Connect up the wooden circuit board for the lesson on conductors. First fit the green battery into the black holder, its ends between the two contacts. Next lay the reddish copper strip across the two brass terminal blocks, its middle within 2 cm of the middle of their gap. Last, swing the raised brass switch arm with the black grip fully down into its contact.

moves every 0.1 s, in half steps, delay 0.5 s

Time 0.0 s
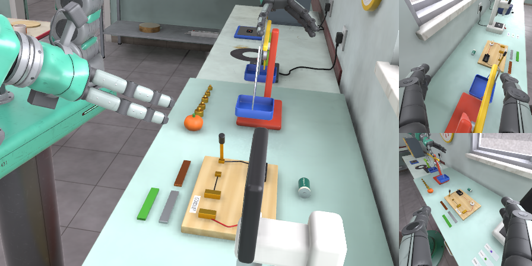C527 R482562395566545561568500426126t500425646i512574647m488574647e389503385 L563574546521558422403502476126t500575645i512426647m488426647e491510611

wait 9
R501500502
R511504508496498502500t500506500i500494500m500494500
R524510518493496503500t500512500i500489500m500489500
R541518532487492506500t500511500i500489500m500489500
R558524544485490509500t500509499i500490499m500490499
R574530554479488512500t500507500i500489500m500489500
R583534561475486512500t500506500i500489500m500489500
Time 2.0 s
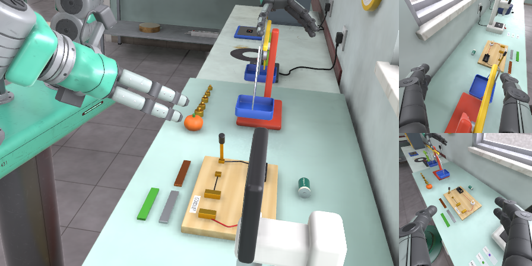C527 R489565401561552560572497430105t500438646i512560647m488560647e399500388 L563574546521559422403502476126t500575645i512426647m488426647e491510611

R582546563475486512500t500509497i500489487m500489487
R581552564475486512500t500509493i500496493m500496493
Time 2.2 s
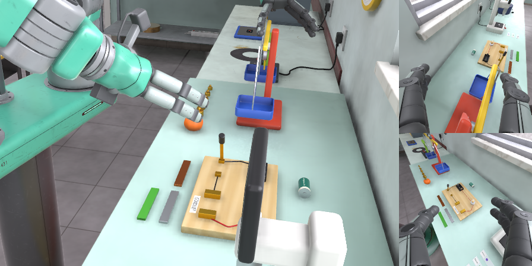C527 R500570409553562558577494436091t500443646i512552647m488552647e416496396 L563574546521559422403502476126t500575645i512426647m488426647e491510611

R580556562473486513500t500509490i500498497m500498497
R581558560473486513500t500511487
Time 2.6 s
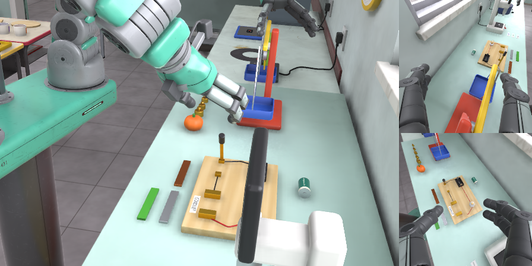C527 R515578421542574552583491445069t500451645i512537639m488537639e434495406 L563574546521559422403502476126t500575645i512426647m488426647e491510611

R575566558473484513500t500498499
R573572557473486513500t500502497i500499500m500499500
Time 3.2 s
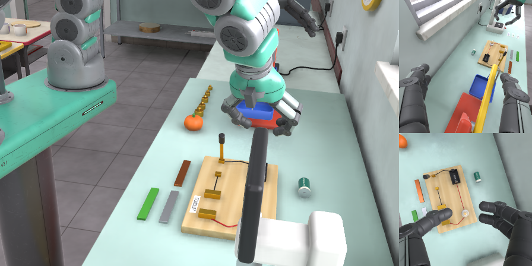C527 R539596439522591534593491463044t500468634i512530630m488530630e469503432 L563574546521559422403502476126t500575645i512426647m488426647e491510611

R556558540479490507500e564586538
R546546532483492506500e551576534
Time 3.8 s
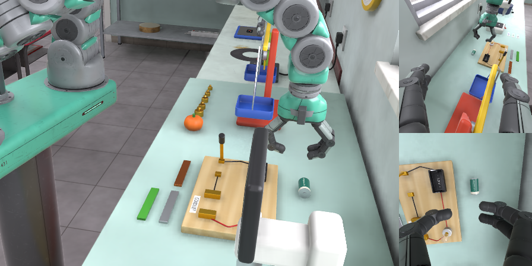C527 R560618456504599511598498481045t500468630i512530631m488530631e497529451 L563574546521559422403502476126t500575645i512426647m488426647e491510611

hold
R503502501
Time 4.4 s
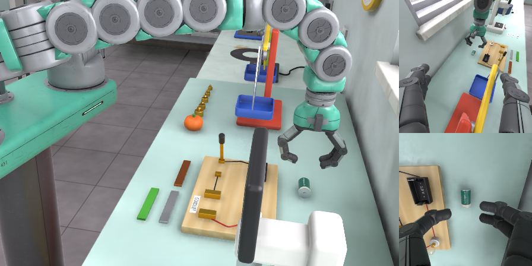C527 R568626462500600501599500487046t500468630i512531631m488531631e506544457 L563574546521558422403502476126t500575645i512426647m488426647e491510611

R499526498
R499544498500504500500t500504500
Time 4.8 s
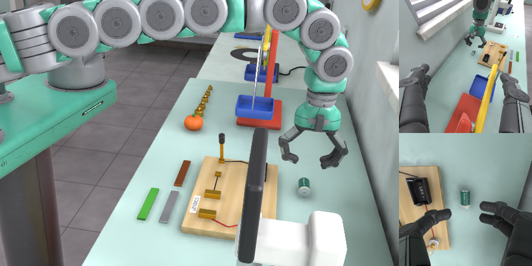C527 R568626462500600501599500487046t500468630i512531631m488531631e507545457 L563574546521558422403502476126t500575645i512426647m488426647e491510611

R499550498t500500499i500499500m500499500
R499538498t500503499i500496499m500496499
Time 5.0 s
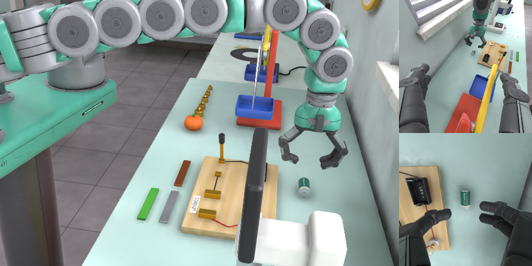C527 R568628462500600500599500486042t500469629i512529631m488529631e507546457 L563574546521558422403502476126t500575645i512426647m488426647e491510611

R500526500499500498500t500498501i500502501m500502501
R500514500i500502501m500502501
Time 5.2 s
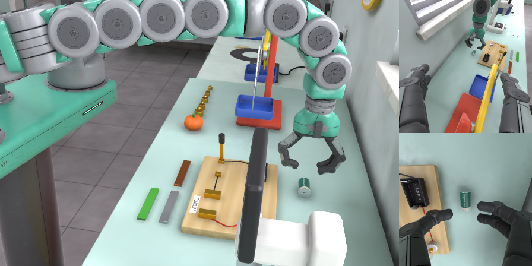C527 R568631462500600500599500486039t500471629i512527631m488527631e507547457 L563574546521558422403502476126t500575645i512426647m488426647e491510611

R500508500
hold
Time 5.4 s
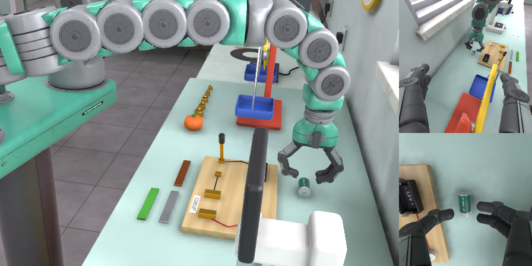C527 R568638462499600501599501484033t500475628i512525630m488525630e508552457 L563574546521558422403502476126t500575645i512426647m488426647e491510611

hold
hold
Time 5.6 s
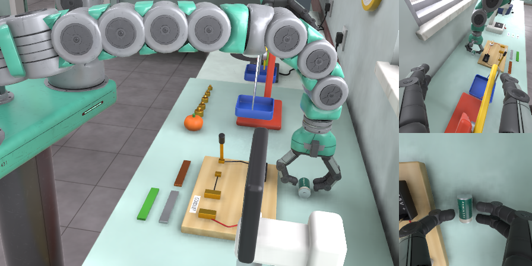C527 R568642462499600501599501484032t500475628i512524630m488524630e509553457 L563574546521558422403502476126t500575645i512426647m488426647e491510611

Rt500506500i500495500m500495500
hold
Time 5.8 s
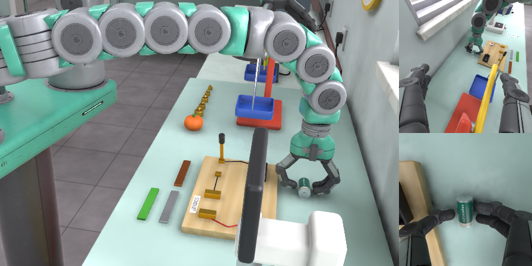C527 R568643462500600500599500484034t500474629i512525630m488525630e509554457 L563574546521558422403502476126t500575645i512426647m488426647e491510611

Ri500495500m500495500
Ri500495500m500495500
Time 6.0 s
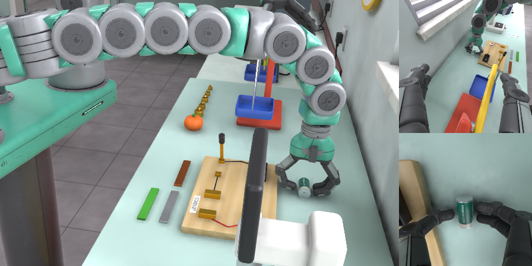C527 R568644462500600500599500484035t500473629i512526631m488526631e509554457 L563574546521558422403502476126t500575645i512426647m488426647e491510611

Rt500501500i500495500m500495500
Rt500497500i500495500m500495500
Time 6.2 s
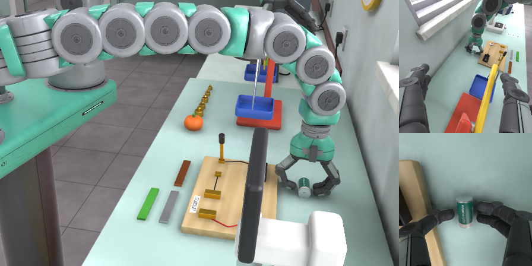C527 R568644462500600500599500484036t500473629i512526631m488526631e509554457 L563574546521558422403502476126t500575645i512426647m488426647e491510611

Rt500500499i500499499m500499499
Rt500506497i500497498m500497498
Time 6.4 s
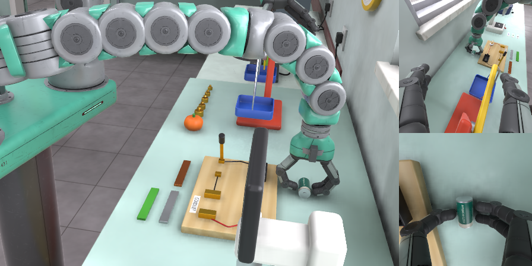C527 R568644462500600500599500484027t500478629i512522631m488522631e509554457 L563574546521558422403502476126t500575645i512426647m488426647e491510611

Rt500511494i500494496m500494496
Rt500511495i500493496m500493496
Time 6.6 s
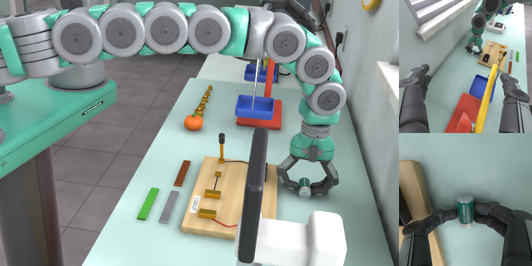C527 R568644462500600500599500484024t500479629i512520631m488520631e509554457 L563574546521558422403502476126t500575645i512426647m488426647e491510611

R500500500t500511495i500491496m500491496
Rt500510496
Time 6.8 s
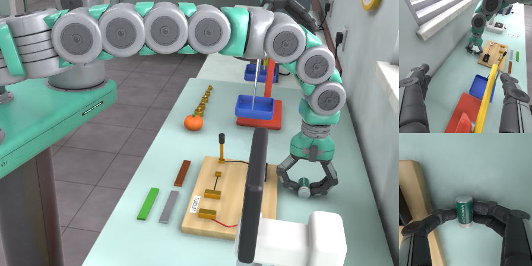C527 R568644462500600500599500484024t500477629i512518631m488518631e509554457 L563574546521558422403502476126t500575645i512426647m488426647e491510611

Rt500510496
hold
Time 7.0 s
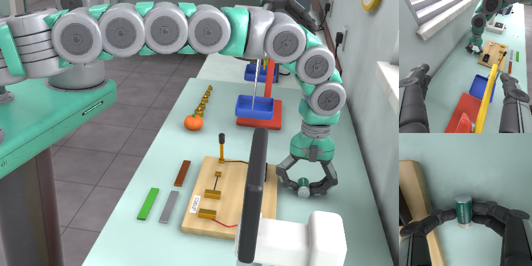C527 R568644462500600500599500484022t500479629i512518630m488518630e509554457 L563574546521558422403502476126t500575645i512426647m488426647e491510611

hold
R500486500
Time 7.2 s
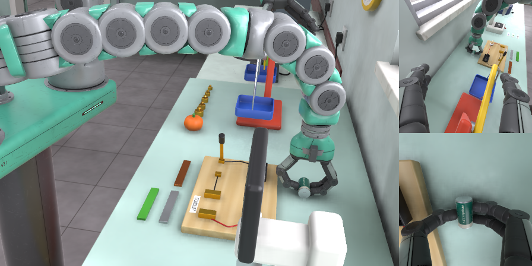C527 R568644462500600500599500484020t500480628i512518630m488518630e509554457 L563574546521558422403502476126t500575645i512426647m488426647e491510611

R500470500
R498446501
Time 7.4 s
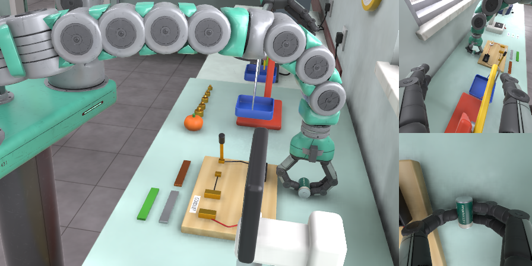C527 R568644462500600500599500484020t500480628i512517630m488517630e509554457 L563574546521558422403502476126t500575645i512426647m488426647e491510611

R493432503
R471430514496500502500
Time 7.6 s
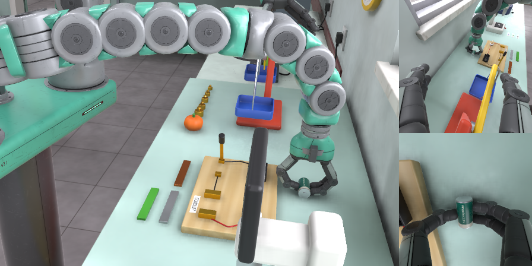C527 R568644462500600500599500484020t500480628i512517630m488517630e509554457 L563574546521558422403502476126t500575645i512426647m488426647e491510611

R445442524492500502500
R425460533488500503500
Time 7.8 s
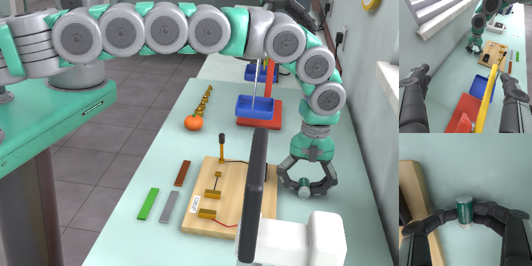C527 R568643462500600500599500484020t500480628i512517630m488517630e508553457 L563574546521558422403502476126t500575645i512426647m488426647e491510611

R415482535486500504500
R422494532486500504500
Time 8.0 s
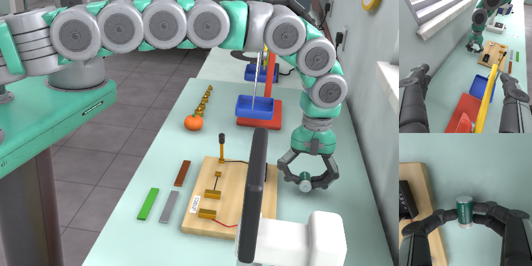C527 R568636462500600500599500484020t500480628i512517630m488517630e507547457 L563574546521558422403502476126t500575645i512426647m488426647e491510611

R435496526488500503500
R457502518
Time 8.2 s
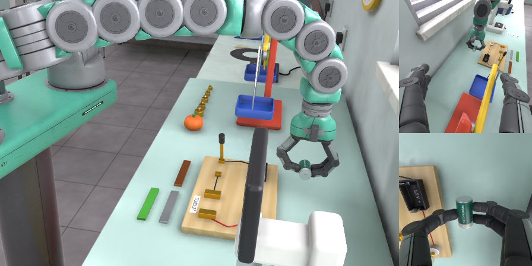C527 R566631463500600499599500484020t500480628i512517630m488517630e505543459 L563574546521558422403502476126t500575645i512426647m488426647e491510611

R473504513
R485510505499500503500
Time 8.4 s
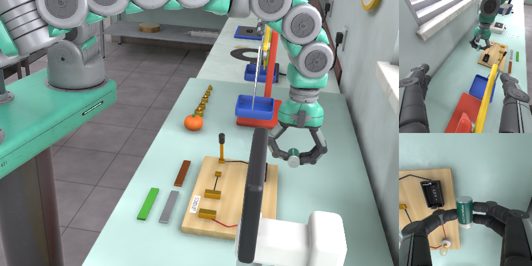C527 R556626467499600494599500484020t500480628i512517630m488517630e496531469 L563574546520558422403502476126t500575645i512426647m488426647e491510611

R496508502
hold
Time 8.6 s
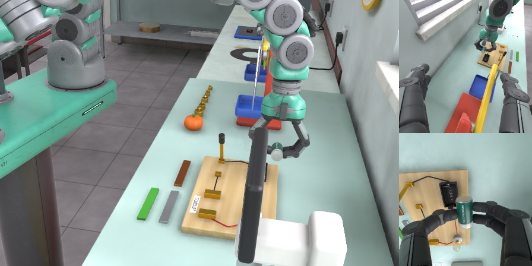C527 R548625470499599489599500484020t500480628i512517630m488517630e492527476 L563574546520558422403502476126t500575645i512426647m488426647e491510611

hold
hold
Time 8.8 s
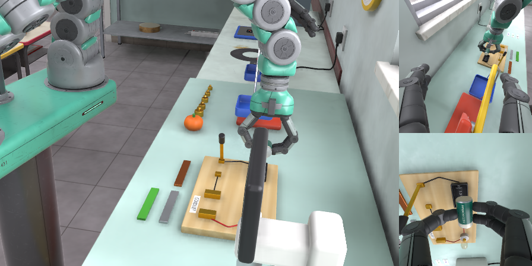C527 R545625471499599488599499484020t500480628i512517630m488517630e490526477 L563574546520558422403502476126t500575645i512426647m488426647e491510611

R501512502
R501524502
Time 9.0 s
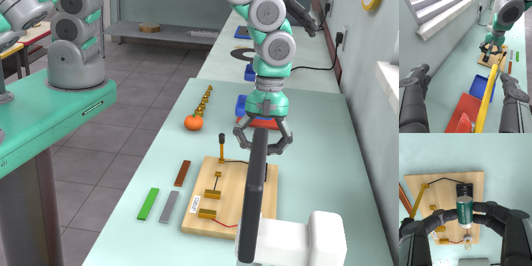C527 R543626472498599488599500484020t500480628i512517630m488517630e490526479 L563574546521558422403502476126t500575645i512426647m488426647e491510611

R501528502498500501500
R503526501
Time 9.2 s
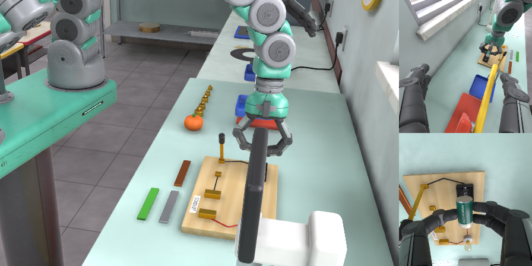C527 R543627472498599488599500484020t500480628i512517630m488517630e490526478 L563574546521558422403502476126t500575645i512426647m488426647e491510611

R503522501
R500520500
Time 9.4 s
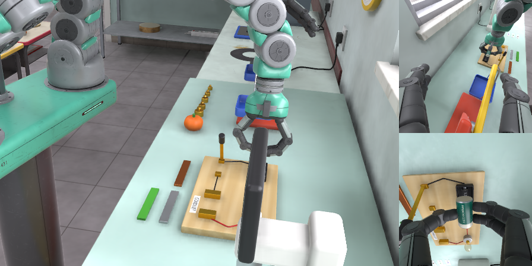C527 R543627472498599488599500484020t500480628i512517630m488517630e490526478 L563574546521558422403502476126t500575645i512426647m488426647e491510611

R500518500
R500518500
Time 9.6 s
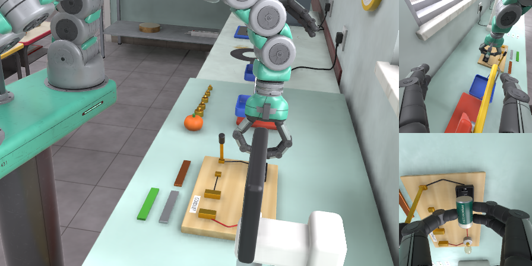C527 R543629472498599488599500484020t500480628i512517630m488517630e490528479 L563574546521558422403502476126t500575645i512426647m488426647e491510611

R500514500
R498512501
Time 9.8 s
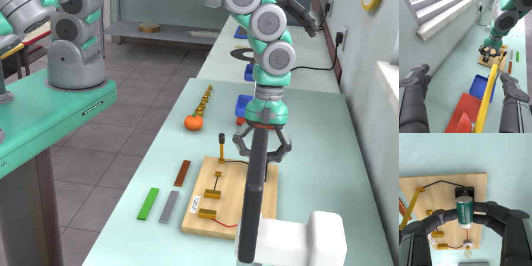C527 R544632472497599487599501484020t500480628i512517630m488517630e492531479 L563574546521558422403502476126t500575645i512426647m488426647e491510611

hold
hold
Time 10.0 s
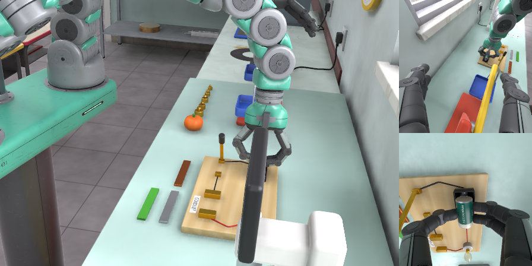C527 R544634472497599487599500484020t500480628i512517630m488517630e492532479 L563574546521558422403502476126t500575645i512426647m488426647e491510611

R498502501t500508496i500493498m500493497
R498500501t500503499i500497499m500497499
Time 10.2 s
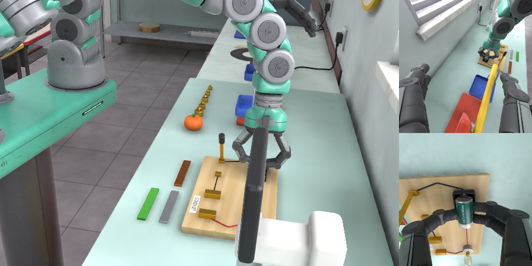C527 R544636472497599487599500484020t500480628i512517630m488517630e492532479 L563574546521558422403502476126t500575645i512426647m488426647e491510611

R498498501t500499500i500501500m500501500
R498496501500500500500t500499500
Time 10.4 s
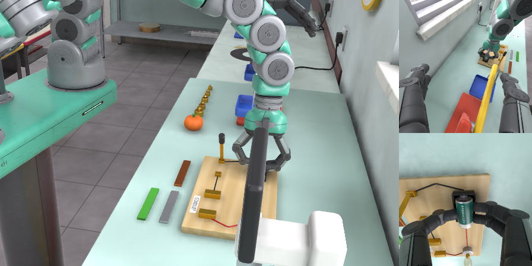C527 R544637472498599487599500484020t500480628i512517629m488517630e492533479 L563574546521558422403502476126t500575645i512426647m488426647e491510611

R500486500506500499500t500498500i500502500m500502500
R500476500513500499500t500498500i500502500m500502500
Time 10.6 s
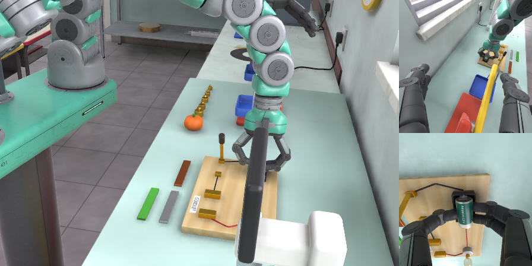C527 R544637472498599487599500484020t500480628i512517629m488517630e492533479 L563574546521558422403502476126t500575645i512426647m488426647e491510611

R497470499518500496500
R496472500519502498500i500502500m500502500
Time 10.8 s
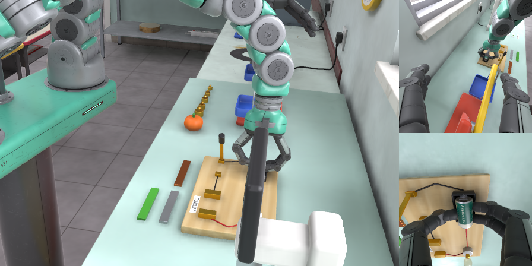C527 R544637472498599487599500484021t500479629i512518630m488518630e492532479 L563574546521558422403502476126t500575645i512426647m488426647e491510611

R497482499513502499500m500502500
hold
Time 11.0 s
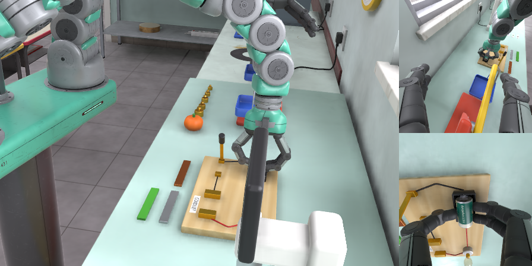C527 R544636472498599487599500484023t500478629i512519630m488519630e492532479 L563574546521558422403502476126t500575645i512426647m488426647e491510611

hold
Ri500501501
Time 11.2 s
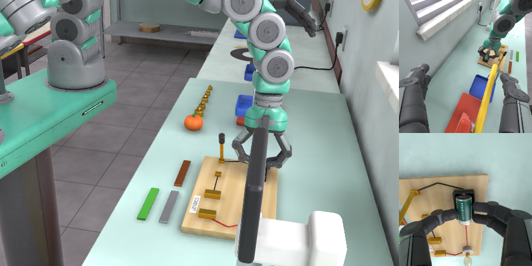C527 R544633472499600493599500484026t500477629i512520630m488520630e491528475 L563574546521558422403502476126t500575645i512426647m488426647e491510611

hold
hold
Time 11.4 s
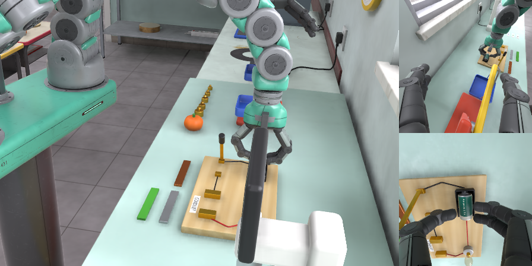C527 R543630472500600499599500483027t500477629i512521630m488521630e490526473 L563574546521558421403502476126t500575645i512426647m488426647e491510611

R500500500t500506500i500495500m500494500
Rt500511500i500490500m500490500
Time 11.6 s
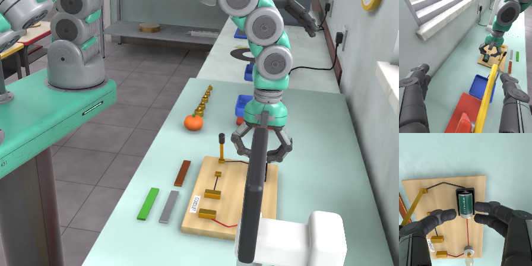C527 R543630472500600500599500483028t500476629i512521630m488522631e490526472 L563574546521558422403502476126t500575645i512426647m488426647e491510611

R498502501t500505498i500496498m500496498
R498504501t500499500i500499500m500499500
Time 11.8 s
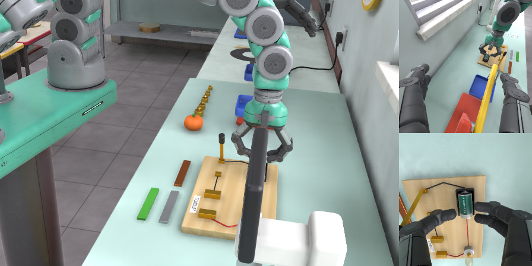C527 R543630472500600500599500483029t500476629i512522630m488522631e490526473 L563574546521558422403502476126t500575645i512426647m488426647e491510611

R500508500t500500501i500496500m500497500
R502510499i500496501m500496501
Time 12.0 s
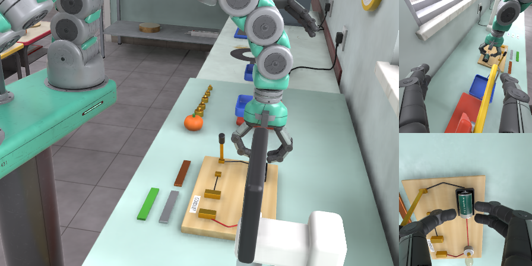C527 R543630472500600500599500483028t500477629i512522631m488522631e490526473 L563574546521558422403502476126t500575645i512426647m488426647e491510611

R500510500t500504500
R500510500t500505498i500497499m500497499
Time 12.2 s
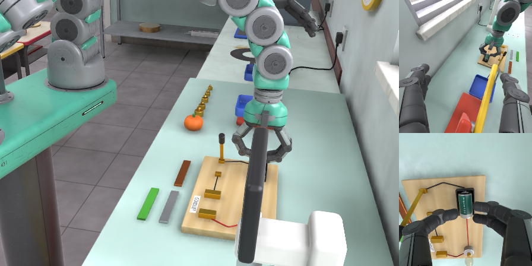C527 R543630472500600500599500483016t500483629i512516631m488516631e490526473 L563574546521558422403502476126t500575645i512426647m488426647e491510611

R500512500t500507496i500495497m500495497
R500514500t500506497i500494497m500494497
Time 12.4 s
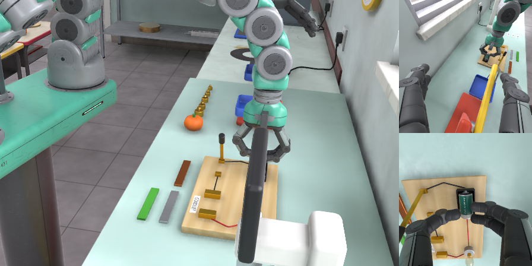C527 R543631472500600500599500483017t500482629i512516630m488516630e490526473 L563574546521558422403502476126t500575645i512426647m488426647e491510611

R498516501
R497518499t500506497
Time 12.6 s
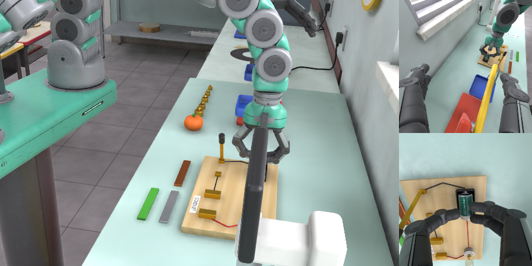C527 R543632472500600500599500483012t500484630i512513631m488513630e491527473 L563574546521558422403502476126t500575645i512426647m488426647e491510611

R497518499t500507496m500494498
R497518499t500506497i500495498m500494498
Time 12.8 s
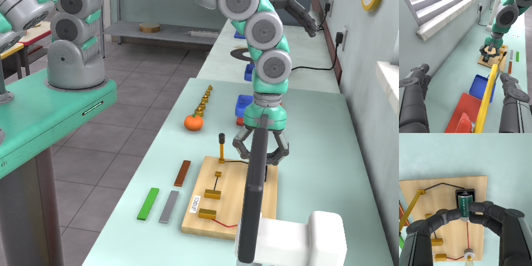C527 R543633472500600500599500483009t500486629i512512630m488513630e491527473 L563574546521558422403502476126t500575645i512426647m488426647e491510611

R497516499t500501501i500499501m500498500
R496518500t500498503i500501502m500500501
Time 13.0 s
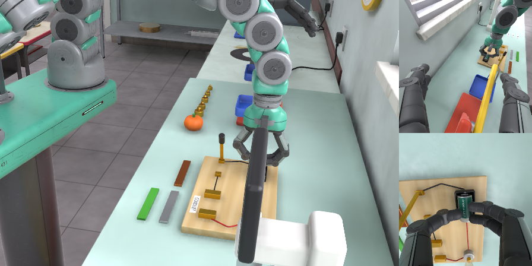C527 R543633472500600500599500483009t500486628i512512630m488513630e491528473 L563574546521558422403502476126t500575645i512426647m488426647e491510611

R496520500
hold
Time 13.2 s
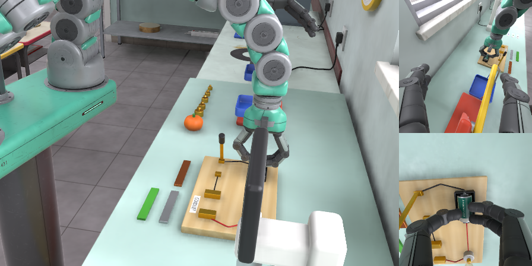C527 R543634472500600500599500483007t500487628i512510629m488512629e491528473 L563574546521558422403502476126t500575645i512426647m488426647e491510611

Rm500500502
hold
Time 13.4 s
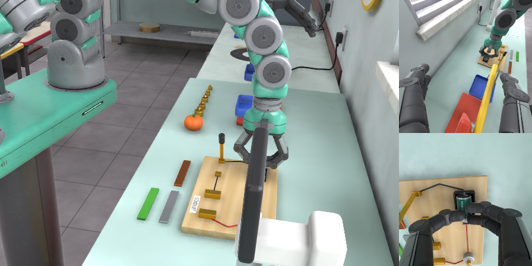C527 R544635472501600500599499483001t500491625i512508627m488509628e491529473 L563574546521558422403502476126t500575645i512426647m488426647e491510611

hold
R496506500t500496506i500503505m500503504
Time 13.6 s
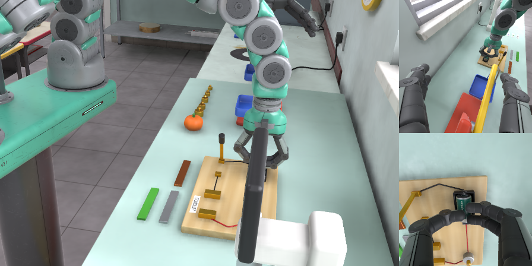C527 R544635472501600500599499483001t500491625i512508627m488509628e491529473 L563574546521558422403502476126t500575645i512426647m488426647e491510611

R492490497t500486514i500511509m500512510
R482474480t500473518i500528516m500529516
